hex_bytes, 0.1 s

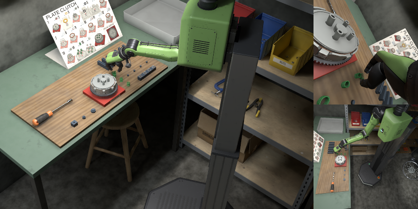R -162 1407 1737, 6 95 29, -97 -1 23, 15, tips 15 26 124, 15 67 125, 7 44 74, -10 40 66. Base. Camera 2317, 3 69 73, 100 -4 0

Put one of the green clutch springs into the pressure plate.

80C80C8037FC7C179BD94800800800800800800800800800800800800800800800
